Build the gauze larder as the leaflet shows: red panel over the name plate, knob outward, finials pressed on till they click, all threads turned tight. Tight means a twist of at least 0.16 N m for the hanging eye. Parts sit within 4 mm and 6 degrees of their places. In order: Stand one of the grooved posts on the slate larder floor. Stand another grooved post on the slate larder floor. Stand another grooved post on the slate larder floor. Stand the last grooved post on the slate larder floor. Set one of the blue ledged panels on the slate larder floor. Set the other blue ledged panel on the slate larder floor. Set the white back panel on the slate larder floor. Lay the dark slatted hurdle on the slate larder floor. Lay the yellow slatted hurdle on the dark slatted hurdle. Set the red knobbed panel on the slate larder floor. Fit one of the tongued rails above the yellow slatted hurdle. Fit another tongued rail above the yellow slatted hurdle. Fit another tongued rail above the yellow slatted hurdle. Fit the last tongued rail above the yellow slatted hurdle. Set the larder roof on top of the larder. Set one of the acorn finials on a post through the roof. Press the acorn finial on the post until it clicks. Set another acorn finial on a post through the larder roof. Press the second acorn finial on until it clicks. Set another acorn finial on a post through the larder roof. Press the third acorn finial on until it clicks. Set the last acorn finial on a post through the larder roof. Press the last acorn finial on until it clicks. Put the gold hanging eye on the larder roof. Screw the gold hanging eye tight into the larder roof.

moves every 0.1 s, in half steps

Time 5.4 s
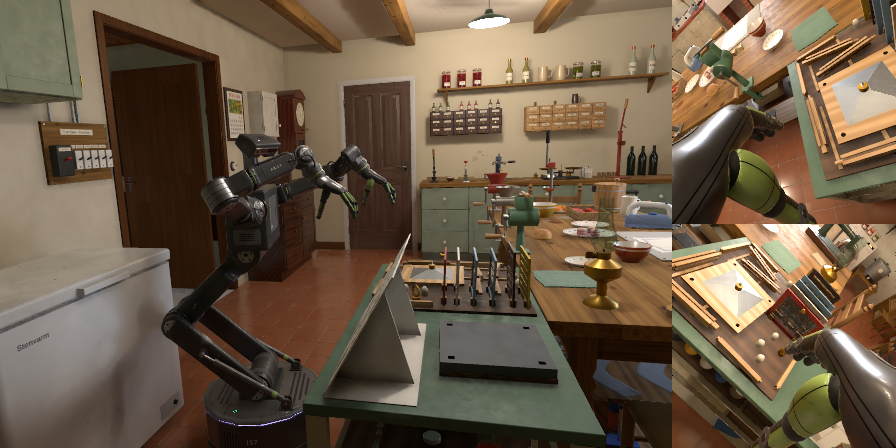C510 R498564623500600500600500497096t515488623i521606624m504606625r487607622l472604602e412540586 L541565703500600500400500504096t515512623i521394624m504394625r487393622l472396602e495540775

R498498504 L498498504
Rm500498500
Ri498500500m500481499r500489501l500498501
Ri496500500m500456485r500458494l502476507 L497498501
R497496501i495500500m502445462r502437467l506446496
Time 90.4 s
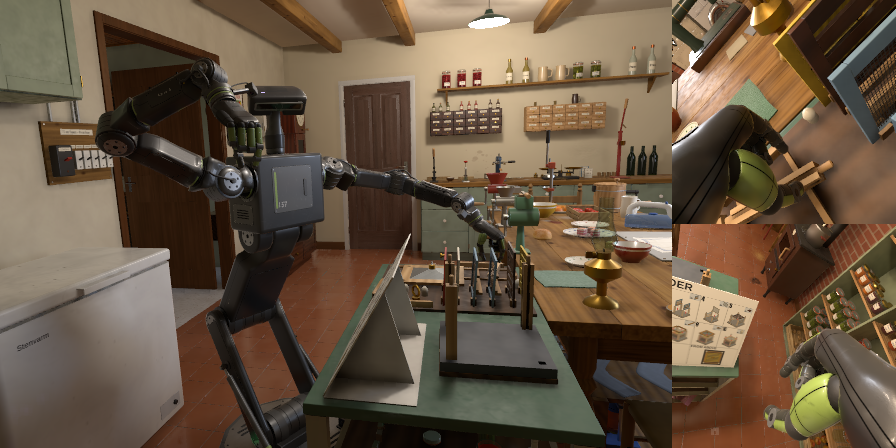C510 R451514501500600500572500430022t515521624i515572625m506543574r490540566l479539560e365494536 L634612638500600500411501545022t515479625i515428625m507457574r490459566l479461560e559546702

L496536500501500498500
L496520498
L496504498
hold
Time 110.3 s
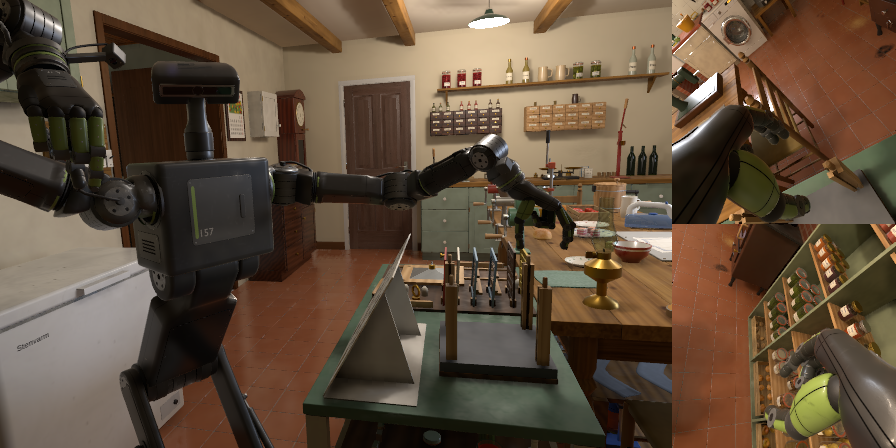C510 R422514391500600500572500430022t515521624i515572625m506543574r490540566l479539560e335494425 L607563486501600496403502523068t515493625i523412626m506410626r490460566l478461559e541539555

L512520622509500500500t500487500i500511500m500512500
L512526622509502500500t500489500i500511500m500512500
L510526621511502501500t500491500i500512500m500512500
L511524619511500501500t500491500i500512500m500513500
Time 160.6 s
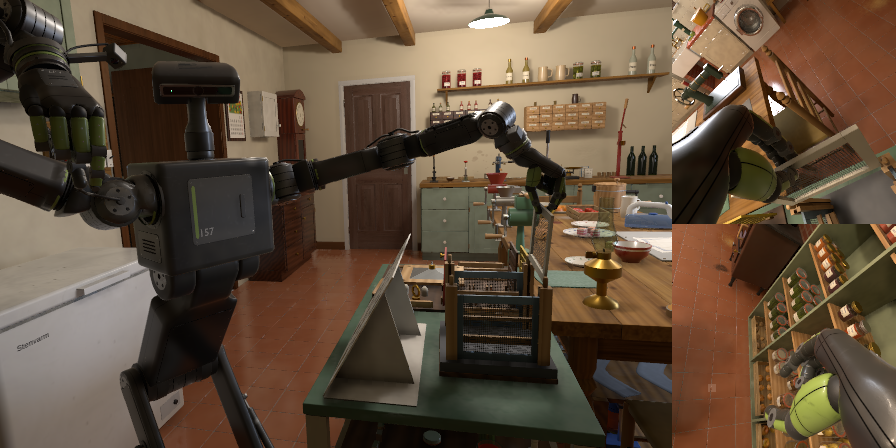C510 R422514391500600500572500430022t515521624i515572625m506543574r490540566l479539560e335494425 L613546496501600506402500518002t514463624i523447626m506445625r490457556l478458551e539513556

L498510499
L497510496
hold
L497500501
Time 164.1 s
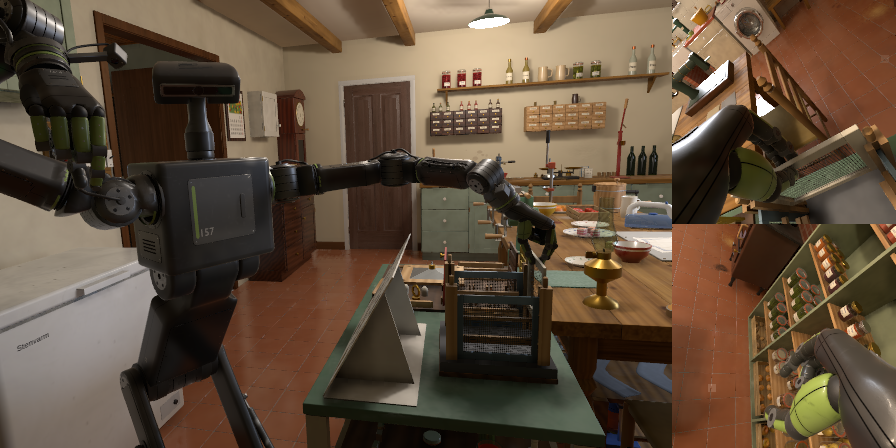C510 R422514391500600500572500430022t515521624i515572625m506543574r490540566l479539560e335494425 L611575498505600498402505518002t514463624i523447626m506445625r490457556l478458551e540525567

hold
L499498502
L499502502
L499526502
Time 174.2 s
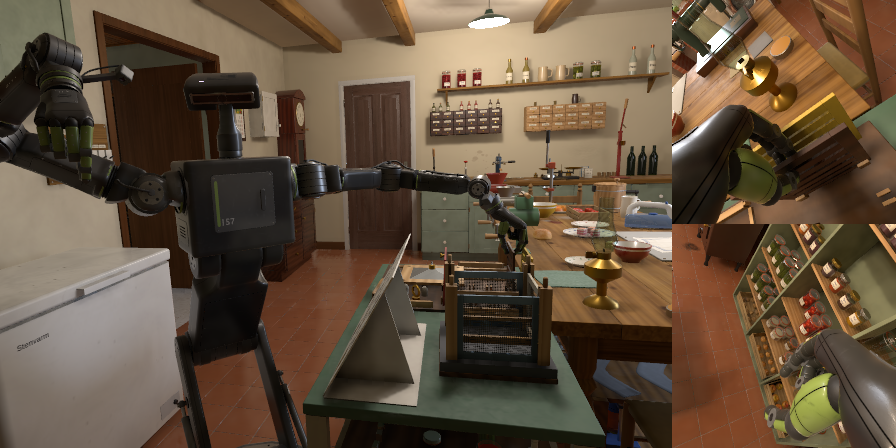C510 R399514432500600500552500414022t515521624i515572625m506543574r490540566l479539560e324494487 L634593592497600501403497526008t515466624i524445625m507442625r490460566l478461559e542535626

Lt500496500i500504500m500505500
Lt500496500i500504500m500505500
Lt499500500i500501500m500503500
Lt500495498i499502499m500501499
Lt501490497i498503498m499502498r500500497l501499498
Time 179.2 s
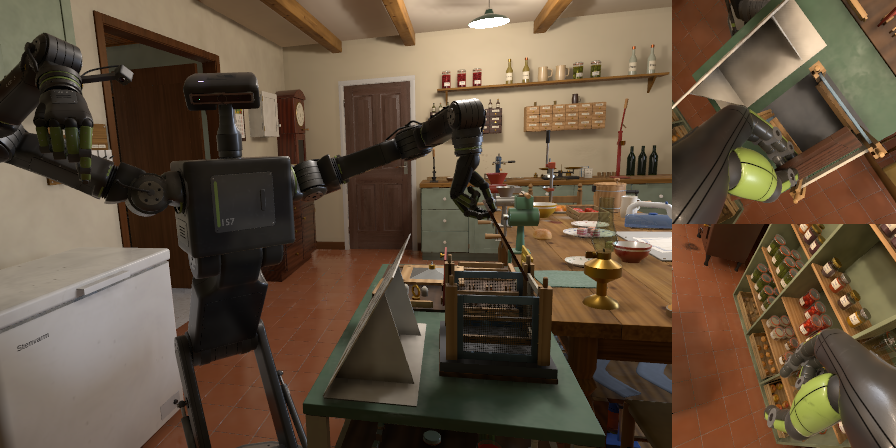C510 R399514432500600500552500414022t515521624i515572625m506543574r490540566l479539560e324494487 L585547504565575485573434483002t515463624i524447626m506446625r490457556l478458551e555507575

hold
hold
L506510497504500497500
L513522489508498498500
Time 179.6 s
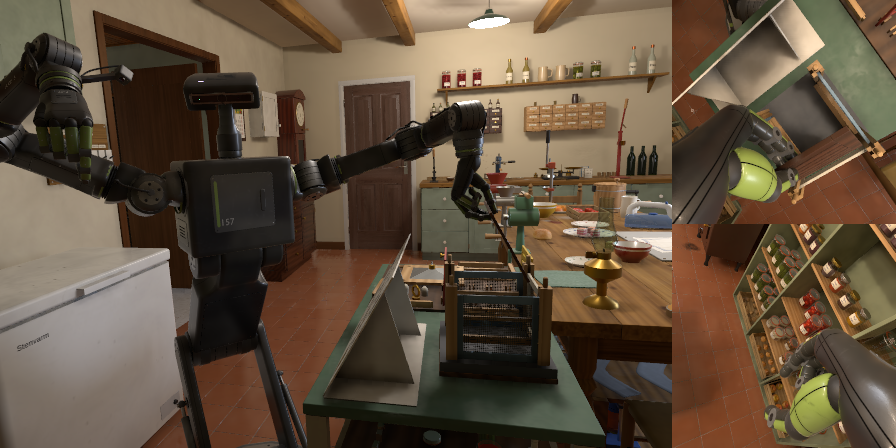C510 R399514432500600500552500414022t515521624i515572625m506543574r490540566l479539560e324494487 L586549504565575486572433482002t515463624i524447626m506446625r490457556l478458551e555508574

L510534490
L504540497503500499500e502508496
L500542504
L497540505
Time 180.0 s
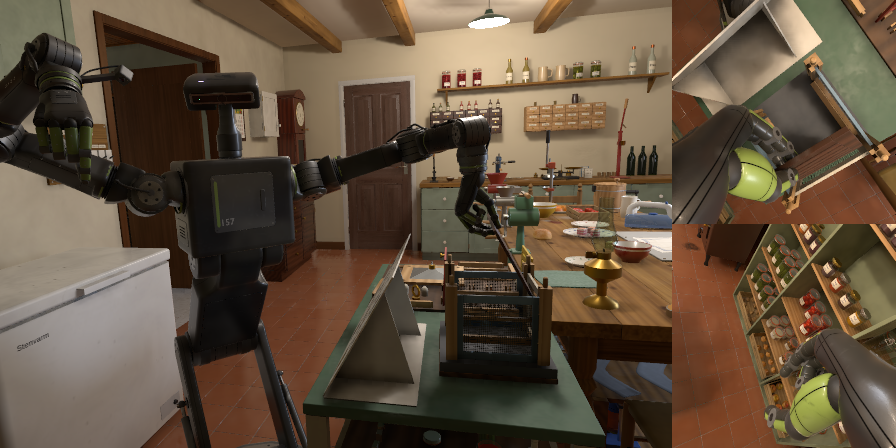C510 R399514432500600500552500414022t515521624i515572625m506543574r490540566l479539560e324494487 L587558503566575488572434481002t515463624i524447626m506446625r490457556l478458551e555509572

L498540504
L499534502
L499520502
hold
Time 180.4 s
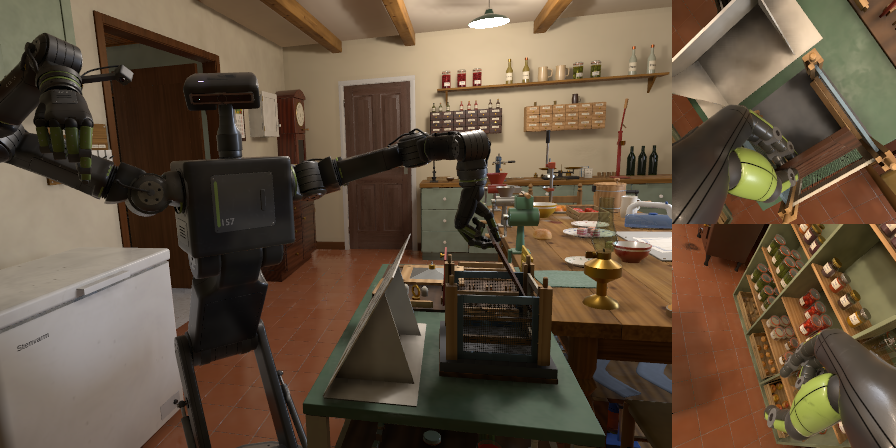C510 R399514432500600500552500414022t515521624i515572625m506543574r490540566l479539560e324494487 L587564503566575488572434481002t515463624i524447626m506446625r490457556l478458551e556512572

hold
hold
hold
L495508502
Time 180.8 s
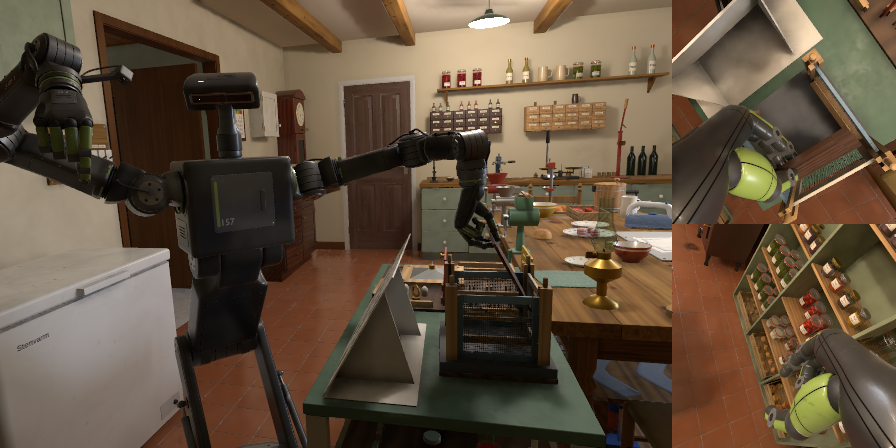C510 R399514432500600500552500414022t515521624i515572625m506543574r490540566l479539560e324494487 L587564503566575488572434481002t515463624i524447626m506446625r490457556l478458551e556512572

L493518501
L495518497
L497512496
L497510496
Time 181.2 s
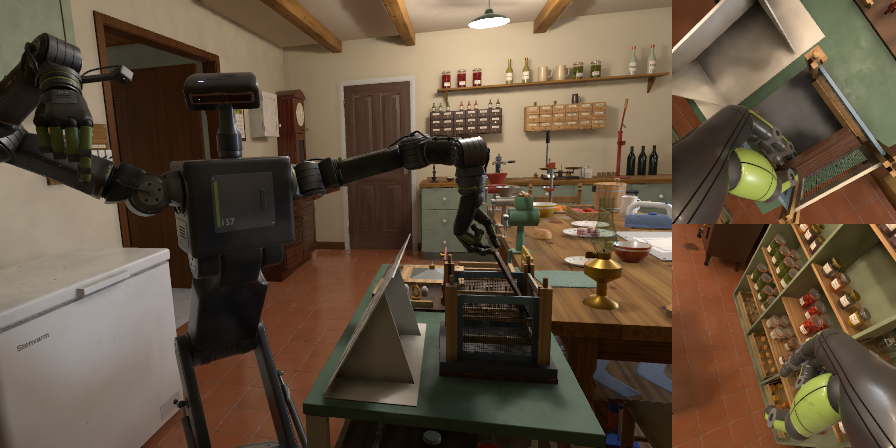C510 R399514432500600500552500414022t515521624i515572625m506543574r490540566l479539560e324494487 L586568502565575488572434481002t515463624i524447626m506446625r490457556l478458551e556514572

L498510499
L498510504498500499500
L500510509496500500500
L501506514490500502500
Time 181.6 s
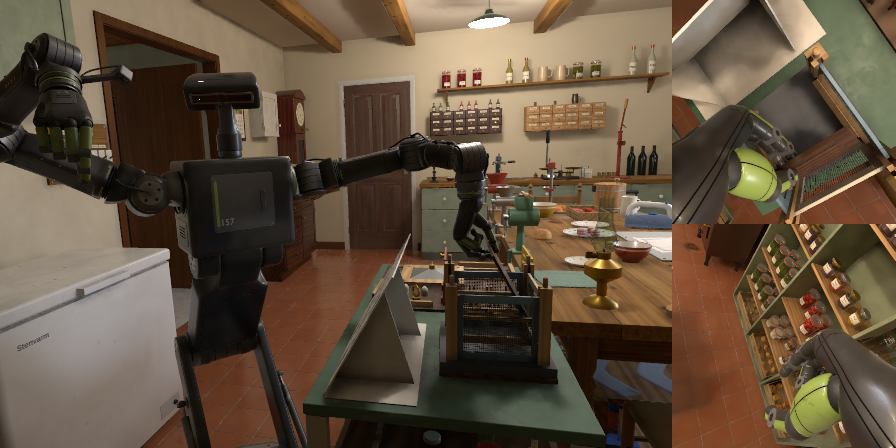C510 R399514432500600500552500414022t515521624i515572625m506543574r490540566l479539560e324494487 L586571503565574487572433482002t515463624i524447626m506446625r490457556l478458551e557515573

L503502520489500503500
L501500514493500501500
hold
hold
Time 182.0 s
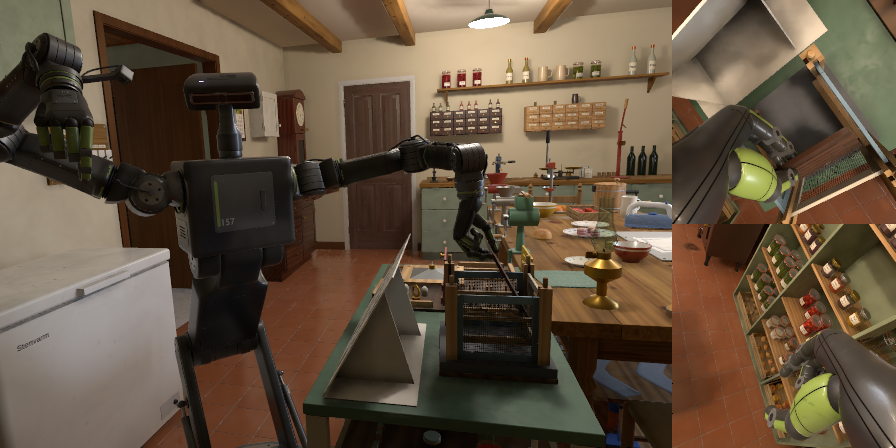C510 R399514432500600500552500414022t515521624i515572625m506543574r490540566l479539560e324494487 L586571505565574483573433485002t515463624i524447626m506446625r490457556l478458551e557516577

hold
hold
L499516502
L501532503500502500500e501504498
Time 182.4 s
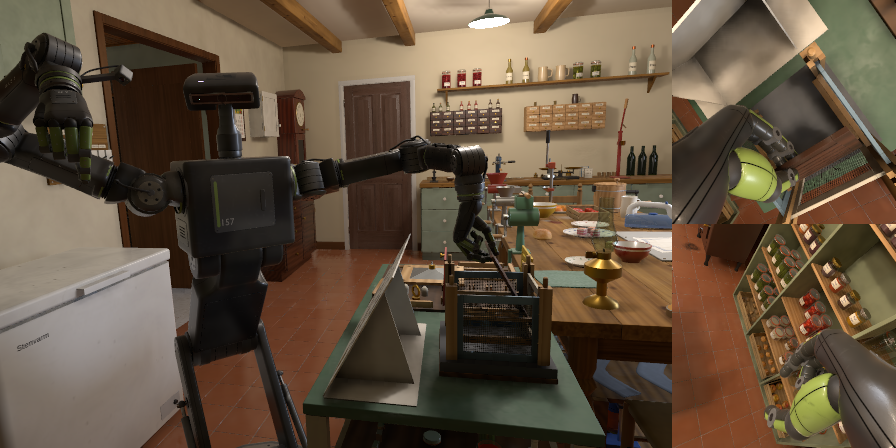C510 R399514432500600500552500414022t515521624i515572625m506543574r490540566l479539560e324494487 L586574504565574484573433485002t515463624i524447626m506446625r490457556l478458551e557517577

L501536503
L499530502
L488528505
L477526508
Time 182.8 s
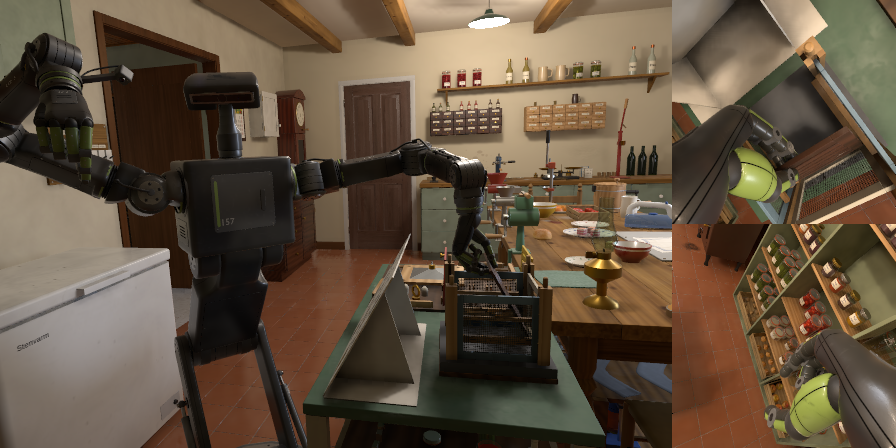C510 R399514432500600500552500414022t515521624i515572625m506543574r490540566l479539560e324494487 L585581505565574483573433484002t515463624i524447626m506446625r490457556l478458551e557519577

L465526511
L458530512
L458534512t502490497i498507497m500504498
L460538511
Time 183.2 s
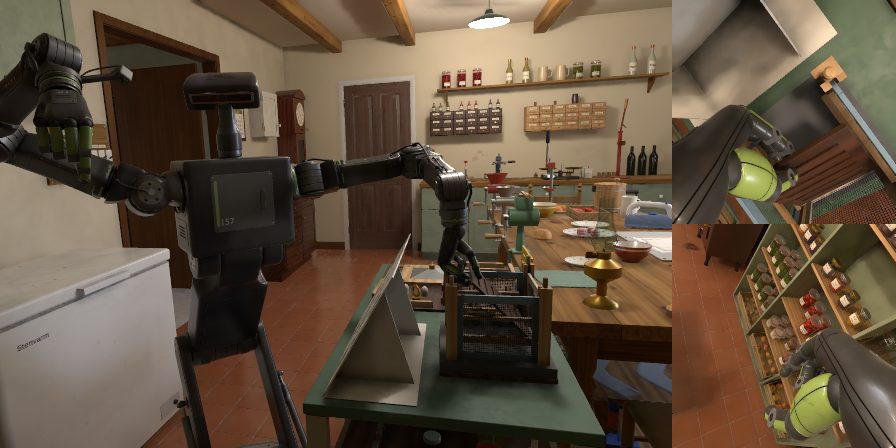C510 R399514432500600500552500414022t515521624i515572625m506543574r490540566l479539560e324494487 L577588507565574483573433484002t515463624i523447626m507446625r490457556l478458551e558521580

L466538509
L471532507499500502500
L483518507
hold
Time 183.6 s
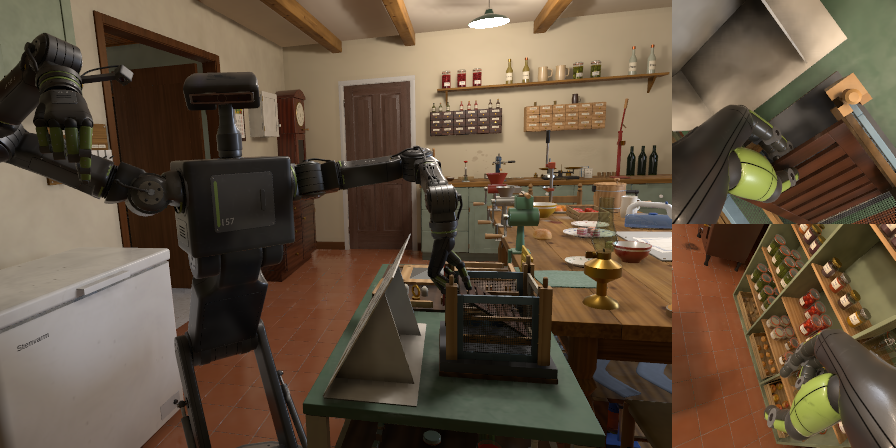C510 R399514432500600500552500414022t515521624i515572625m506543574r490540566l479539560e324494487 L572594508564575483573433485001t515463624i523447625m507446625r490457556l478458551e558523581

L499498502
hold
hold
hold
L493514505t501492498i499506498m499503499
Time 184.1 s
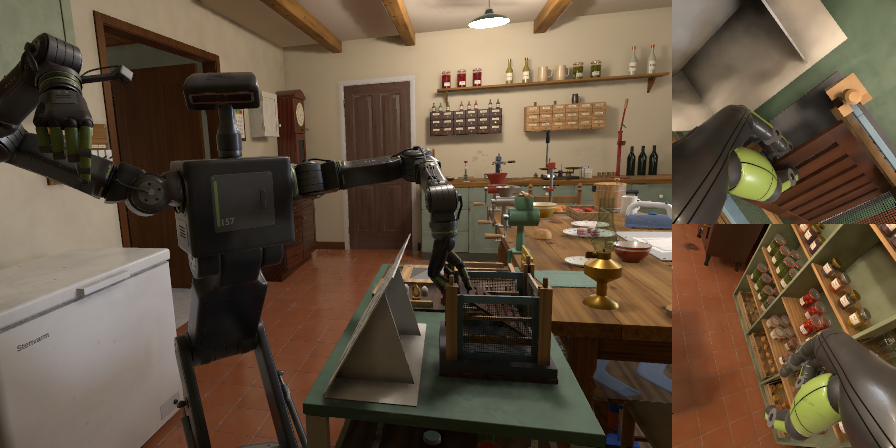C510 R399514432500600500552500414022t515521624i515572625m506543574r490540566l479539560e324494487 L572594508564575483573433485001t515463624i523447625m507446625r490457556l478458551e558523581

L486530509t501493498i499505498e500502496
L489540508501500498500t500494498m499502499
L496538503i499505498r500500501l500500501
L496538503t501495498i499505498r500501501
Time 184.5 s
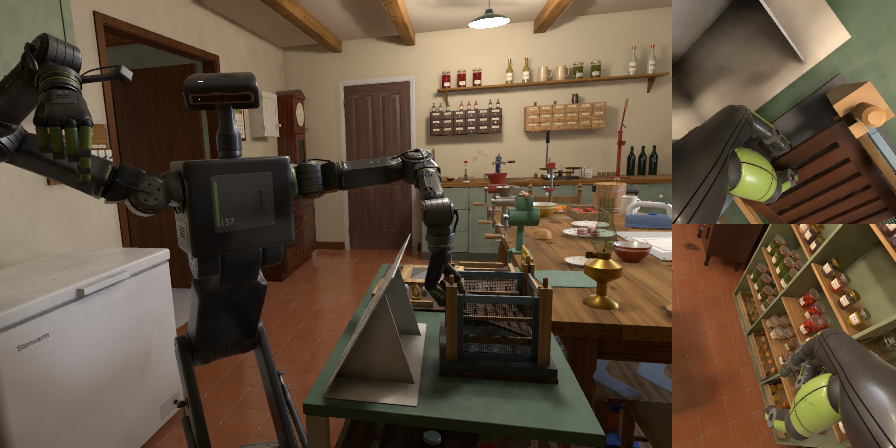C510 R399514432500600500552500414022t515521624i515572625m506543574r490540566l479539560e324494487 L570603509565574483572433484003t515463624i524446626m506446626r490457556l478458551e558525579

L496532503t501495499i499505498
L495530504m500502499r500501501l501501501
L495526504
L496524503i499504499m500503499r500500501
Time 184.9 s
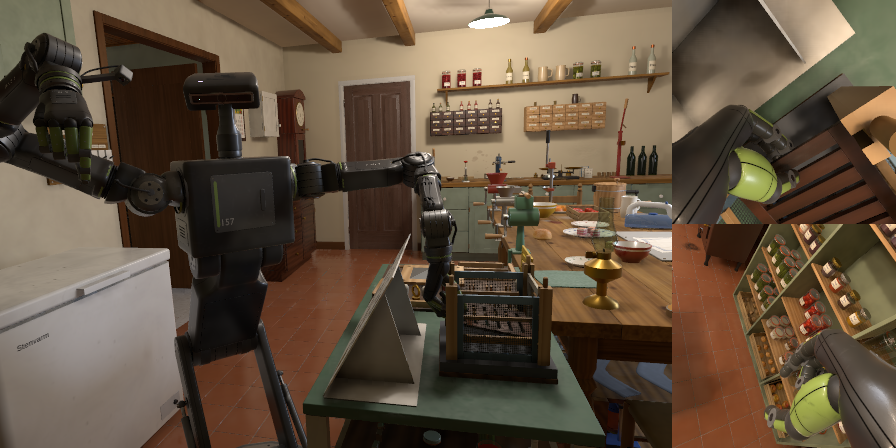C510 R399514432500600500552500414022t515521624i515572625m506543574r490540566l479539560e324494487 L570609509565574483572433484006t515465625i524444626m506445626r490458557l478459552e558527578

L496520503m500503498l500500501
L496520503r500500501
L496518503
hold
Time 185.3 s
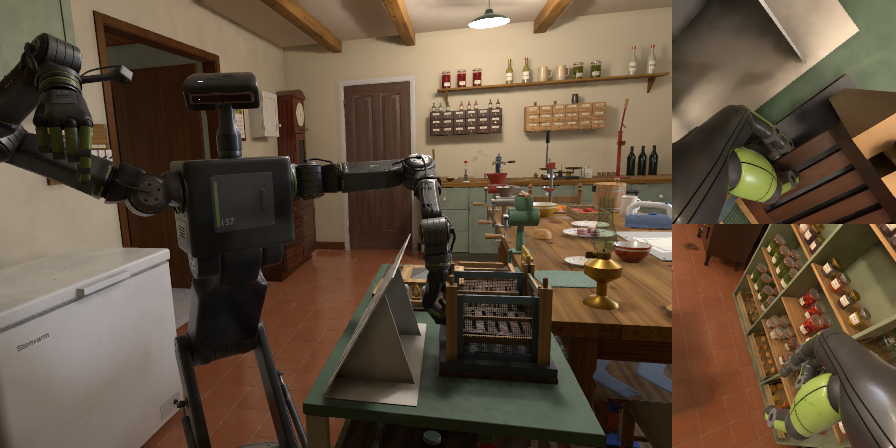C510 R399514432500600500552500414022t515521624i515572625m506543574r490540566l479539560e324494487 L569613509566574483572432485008t515466625i524441627m506444626r490458558l478459553e558529577

L499502502
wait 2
L504502500
L509502500
L507502499
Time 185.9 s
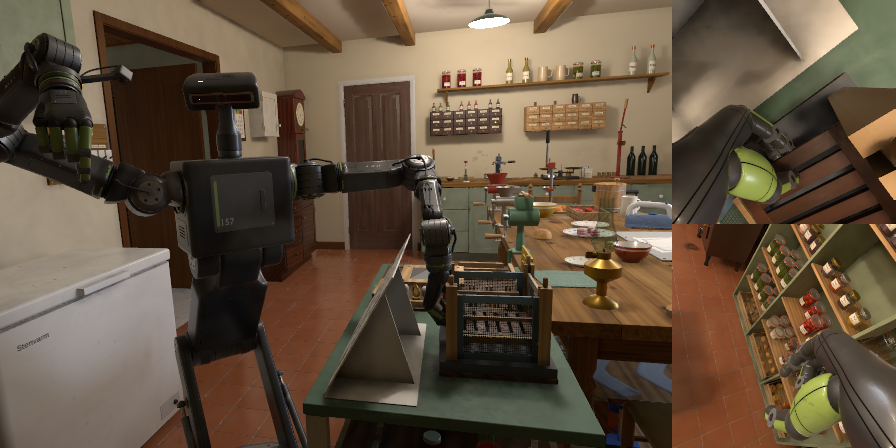C510 R398514432500600500552500414022t515521624i515572625m506543574r490540566l479539560e324494487 L570614509566574483572432485008t515466625i524441627m506444626r490458558l478459553e558529577

hold
hold
hold
L506500501
L510502498
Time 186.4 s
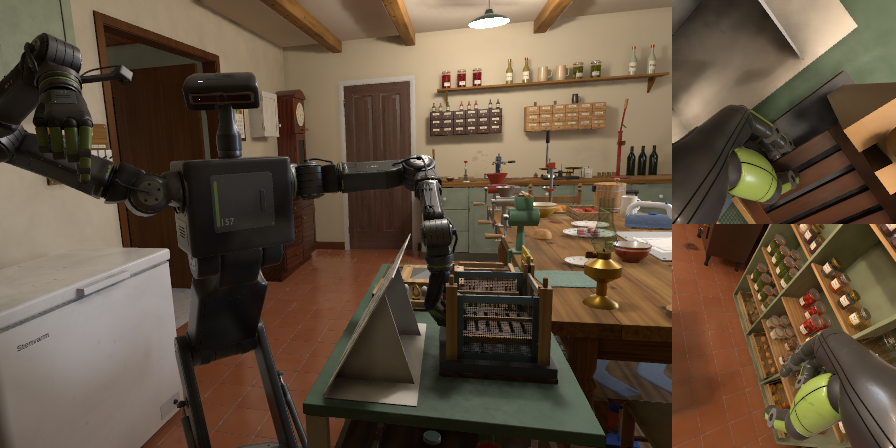C510 R398514432500600500552500414022t515521624i515572625m506543574r490540566l479539560e324494487 L571614509566574483572432485009t515466625i524441627m506444626r490458558l478459553e558529576

L507502499
L504502502
hold
hold
L506502501
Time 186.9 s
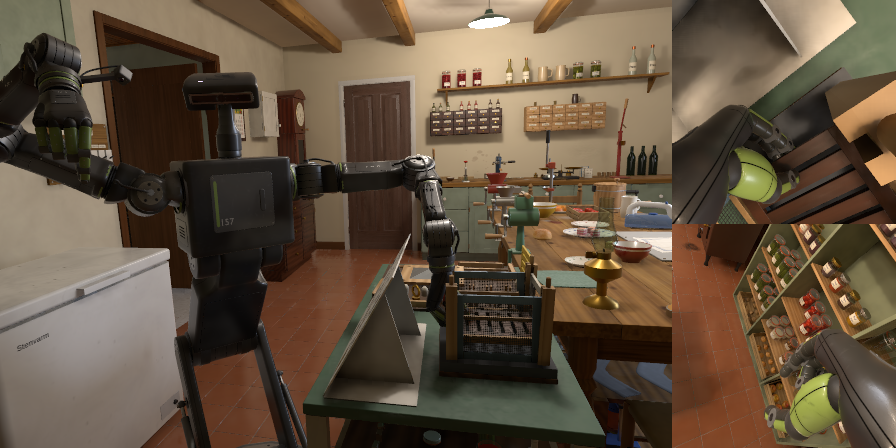C510 R398514432500600500552500414022t515521624i515572625m506543574r490540566l479539560e324494487 L571614508566574483572432485009t515466625i524441627m506444626r490458558l478459553e558529576

L509502500
L509502500
L511504501501500503500
hold
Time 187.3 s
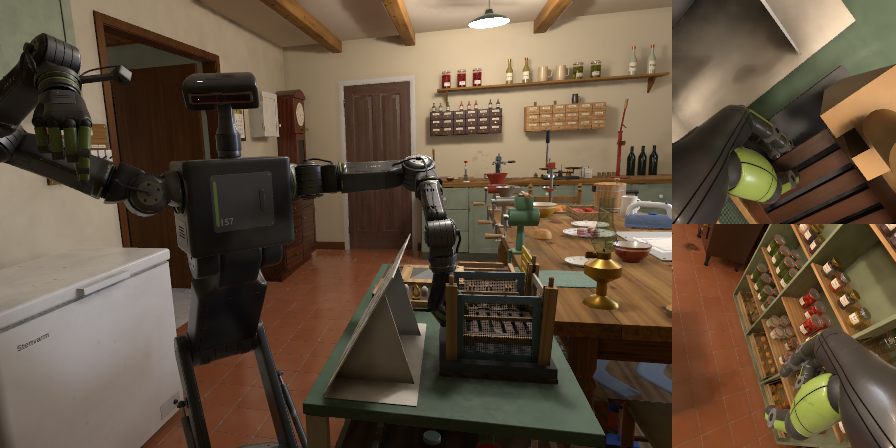C510 R398514432500600500552500414022t515521624i515572625m506543574r490540566l479539560e324494487 L572614508565574483572432485009t515465625i525440627m506443626r490458558l478459553e558529576

hold
hold
L508502502t500494498i499507498m500504498
L508500502t500498499i500502499m500501499
Lt500501500i500499500m500499500
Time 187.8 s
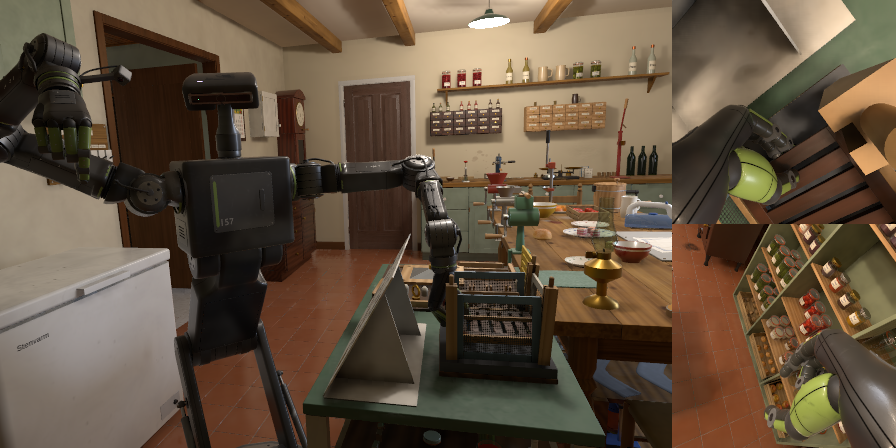C510 R398514432500600500552500414022t515521624i515572625m506543574r490540566l479539560e324494487 L572614508565574483572433485010t515465624i525439627m506442627r490458558l478459553e558529576

L507500504t500504501i499497500m500497500
L507500504500500500500t500506501i499496500m500496500
Lt500517500i499486499m499485499r500500502l501501502
L501500503t500527498i498481497m500478498r500499503l501502503
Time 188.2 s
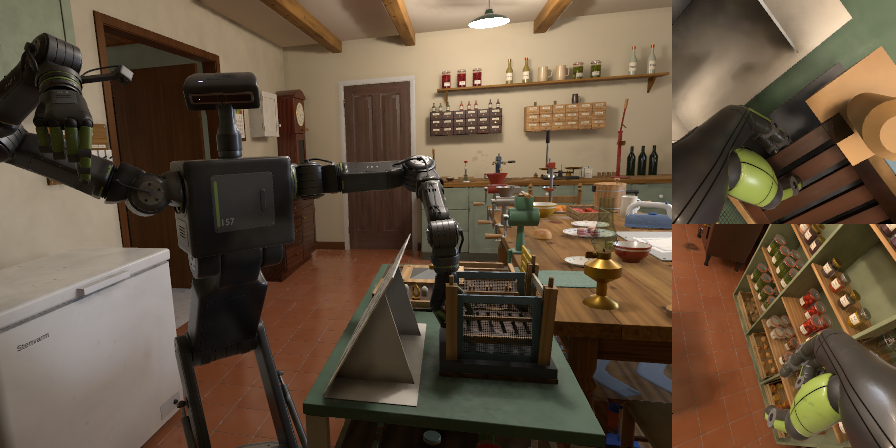C510 R399514432500600500552500414022t515521624i515572625m506543574r490540566l479539560e324494487 L574615508565574483572433485031t515476625i524429627m506432626r490458560l479460554e558529576

Lt500520499i499485498m500483499r500499504l500501502
Lt500507500i500494499r500500502l500500502
Lt500497500r500500502l500500502
L497496501
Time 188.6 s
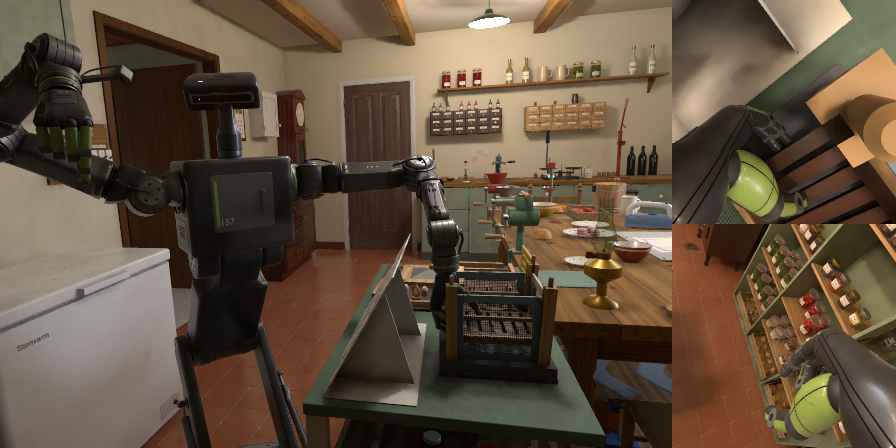C510 R399514432500600500552500414022t515521624i515572625m506543574r490540566l479539560e324494487 L573615508565574483572433485055t515489624i523419625m506419625r490458563l478460556e559529576

Li500501500r500500502l500500502
L497498501t500499500r500501501
Ll500500502
Lr500501501
hold
L496496503t500489500i500511500m500511500r500501502
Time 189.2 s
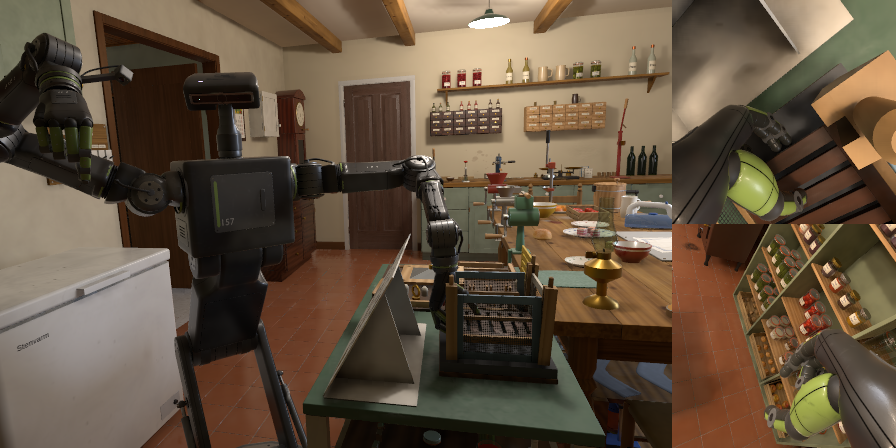C510 R399514432500600500552500414022t515521624i515572625m506543574r490540566l479539560e324494487 L573614508565574483572433485052t515486624i523420626m506420625r490459565l478461559e558529576

L491490504t500492499i500504499m500504499r500501500l501500500
L486488504t500497500i500503500m500504500r500501501
L485486503t500497500i500504500m500505500
L486490504i500504500m500504500
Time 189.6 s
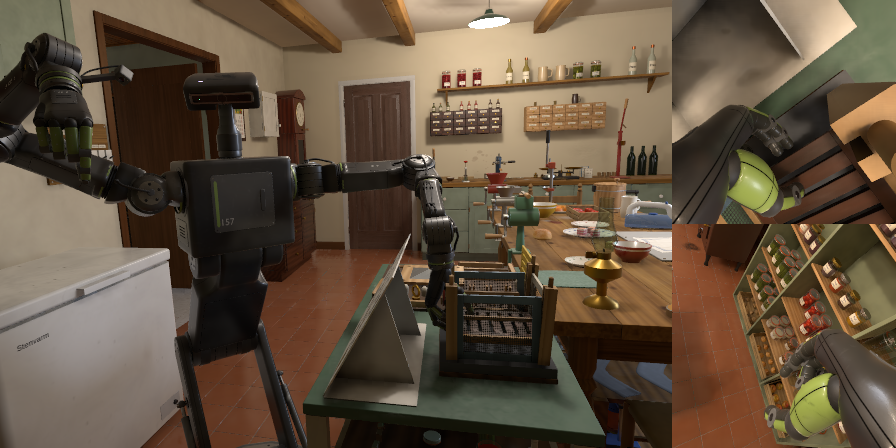C510 R399514432500600500552500414022t515521624i515572625m506543574r490540566l479539560e324494487 L570612508565574483572433485036t515479624i524428625m506428625r490460566l479461559e558529577

L492494502i500505500m500504500
Lt500495499i500503499m500503499
Lt501484496i499508498m500509497r500500497l500500498
Lt500497500i500502500m500502500r500500499l500501500
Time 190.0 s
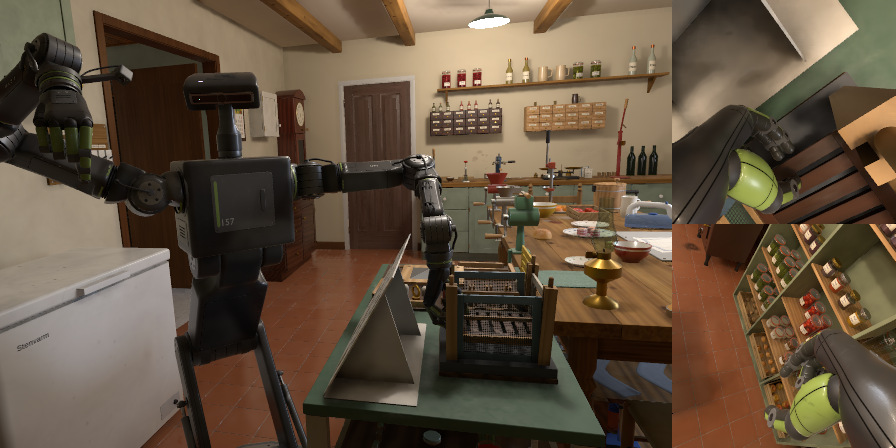C510 R399514432500600500552500414022t515521624i515572625m506543574r490540566l479539560e324494487 L570612509565574483572433485019t515469622i523434624m506435623r490460565l479461558e558529577

Lt501492498i500504499m500504499r500500498l500500498
Lt499508502i501496501m500495502r500500502l500500501
L501498503
Lm500496501
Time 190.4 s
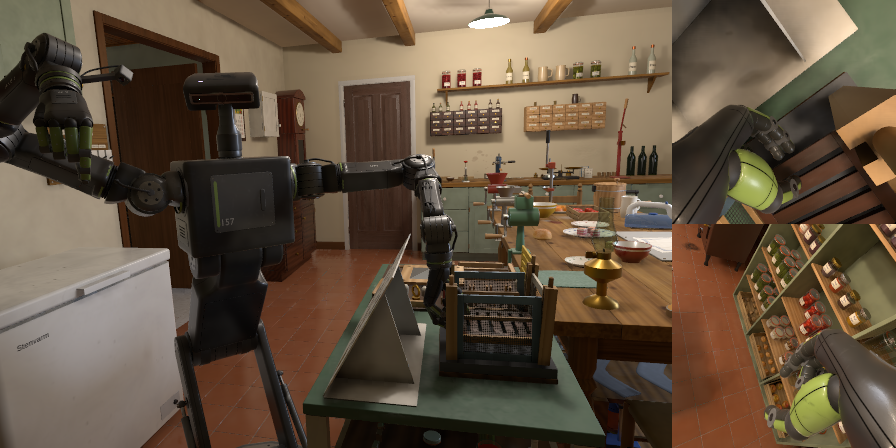C510 R399514432500600500552500414022t515521624i515572625m506543574r490540566l479539560e324494487 L570612509565574483572433485028t515474624i524431625m506431625r490460566l479461559e558529577

Lt500503501
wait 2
Lt500494500i500504500m500505500
hold
Lt500494500i500504500m500505500
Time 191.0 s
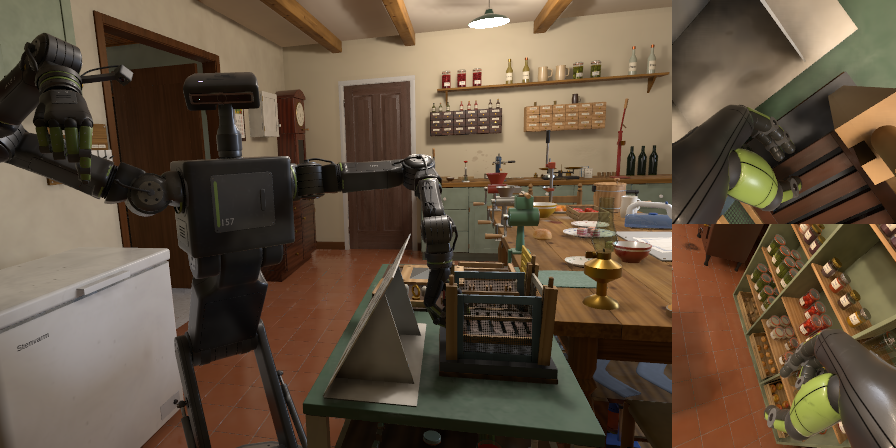C510 R399514432500600500552500414022t515521624i515572625m506543574r490540566l479539560e324494487 L570612509565574483572433485025t515473625i524433625m506433625r490460566l479461559e558529577

Lt500495500i500504500m500505500
Lt500496500i500504500m500505500
Lt500496500i500504500m500499500
Lt500496500i500504500
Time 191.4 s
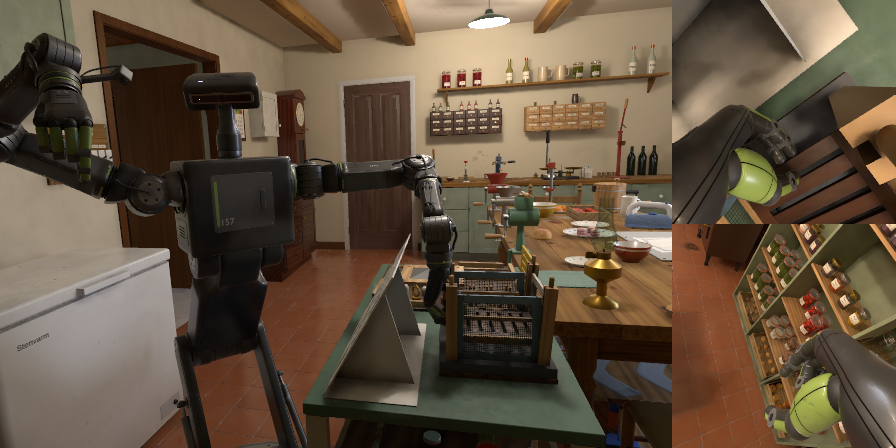C510 R399514432500600500552500414022t515521624i515572625m506543574r490540566l479539560e324494487 L570612509565574483573433484014t515466624i524438625m506437626r490460566l479461559e558529577

Lt500495500i500499500
Lt500495500
Lt500495500
Lt500495500
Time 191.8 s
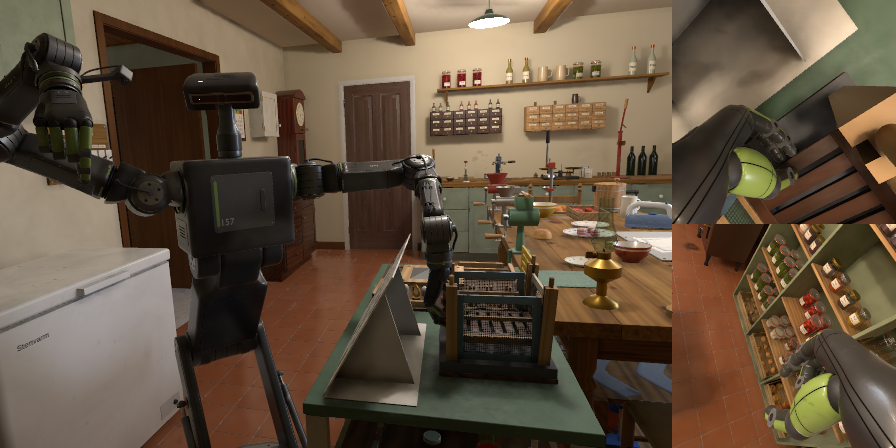C510 R399514432500600500552500414022t515521624i515572625m506543574r490540566l479539560e324494487 L570612509565574483572433485010t515461625i524436625m506435625r490460566l479461559e558529577

Lt500498499i499502500m500502500
Lt501497498i499503499m500503499r500500497l500500498
hold
Lt500496499i500504499m500504499r500500497l501500497
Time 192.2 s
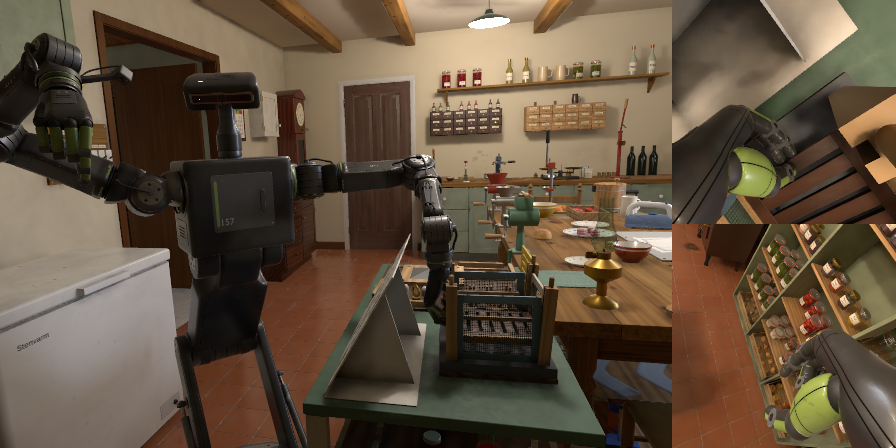C510 R399514432500600500552500414022t515521624i515572625m506543574r490540566l479539560e324494487 L570612509565574483572433485004t516457623i523438625m506437625r490460564l478461558e558529577

Lr500500497
Lt500498500l501499498
Lr500500497l500499498
L502500501i499503499r500499498
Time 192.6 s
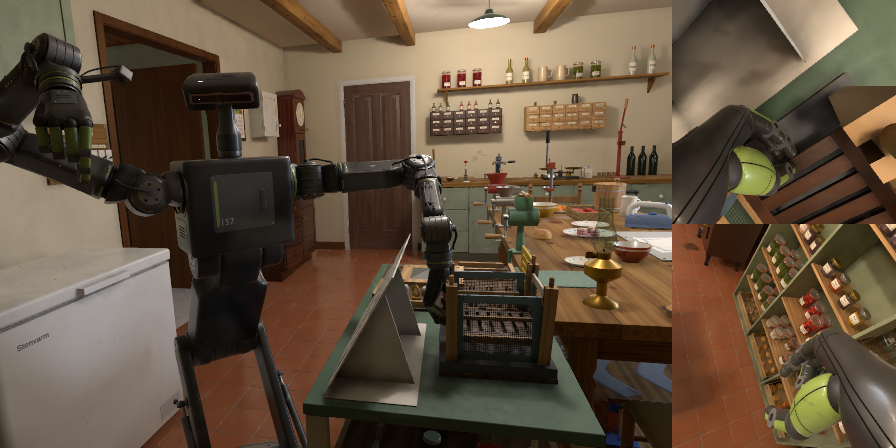C510 R399514432500600500552500414022t515521624i515572625m506543574r490540566l479539560e324494487 L570612509565574483573433485002t516455623i524439625m506438625r491460561l479460555e558529577

Ll500499498
Lr499499499
Lr499499499
hold
L499498502
L494498503e499490497
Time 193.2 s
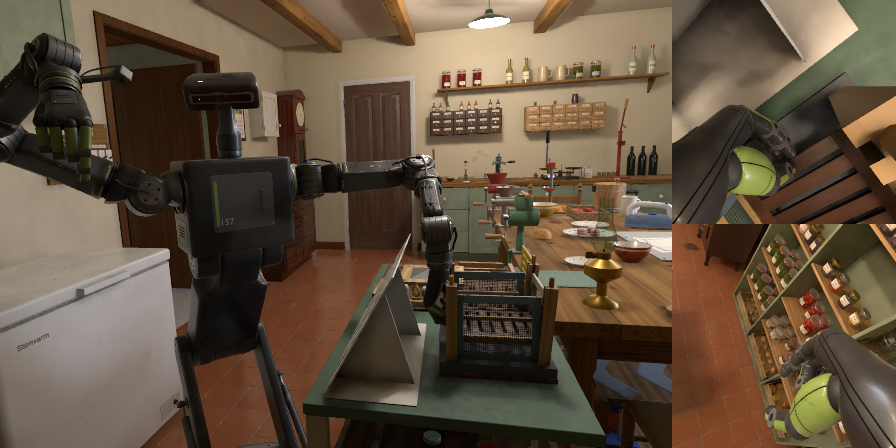C510 R398514432500600500552500414022t515521624i515572625m506543574r490540566l479539560e324494487 L570612509565574483573433485001t516455623i523439625m506438625r490459559l479459553e558529577

L491498504i500502500e500492500
L489498503
L489498503
Lt500499500i500501500
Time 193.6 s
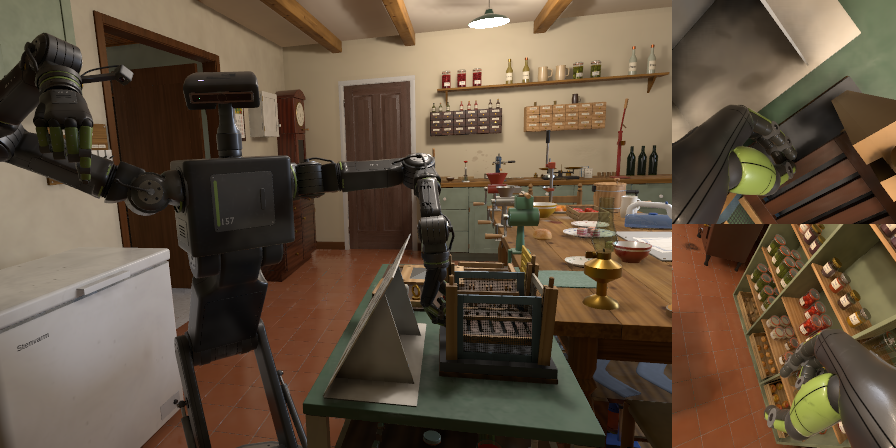C510 R399514432500600500552500414022t515521624i515572625m506543574r490540566l479539560e324494487 L568612509565574483572433485000t516455623i523441625m506440624r490459559l479459553e558528577

hold
Lm500501500
Lt499503502i501502501m500503501r500501507l500502506
L498498504i501503501m500503501
L494500503t500502501i500504501m500504501
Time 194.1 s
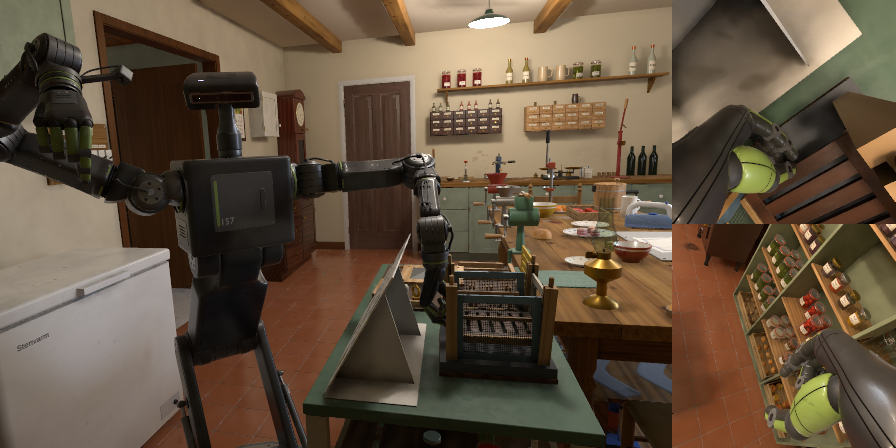C510 R399514432500600500552500414022t515521624i515572625m506543574r490540566l479539560e324494487 L567612509565574483572433485000t515456625i524443626m506442625r490460564l479461558e558528577

L489502503i500506500m500505500
L488502505m500506500
Lt500498499i500503499m500501499
Lt500493497i499504498m500502498r500500498l501500499
